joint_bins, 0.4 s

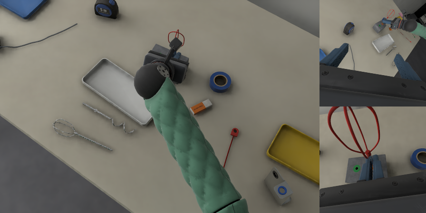R joints 77 43 -78 102 -144 61 60, 960 -162 80, 81 11 -57, 14 -99 0, 5. L joints 58 49 -26 99 -79 78 -7, 835 299 270, 33 -78 -52, -79 -53 30, 110. Torso joints 552. Camera 332 -459 1070, 41 23 -88, 50 -87 1

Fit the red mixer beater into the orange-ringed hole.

128 128 128 128 127 128 128 57 128 128 128 128 128 128 128 255 128
